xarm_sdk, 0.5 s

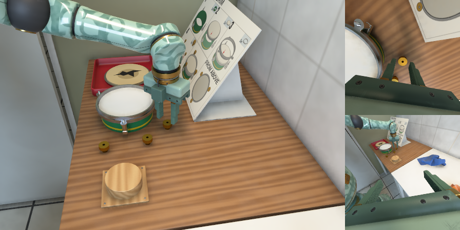R 361 -187 276, 35 81 -47, 94 -34 11, 110. L 546 439 43, 1 1 -100, 85 -53 0, 36. Base. Camera 570 -142 504, -1 79 -62, 100 2 0
right.set_servo_cartesian([360.9, -186.7, 275.9, 166.9, -61.1, 81.8])
right.set_gripper_position(850)
left.set_servo_cartesian([545.8, 438.6, 43.1, 180.0, -0.7, 58.2])
left.set_gripper_position(275)
base.move(0.0, 0.0, 0.0)

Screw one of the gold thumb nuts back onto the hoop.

right.set_servo_cartesian([360.7, -186.6, 276.0, 166.8, -61.2, 81.9])
left.set_servo_cartesian([546.3, 438.9, 26.3, 179.9, -0.9, 58.2])
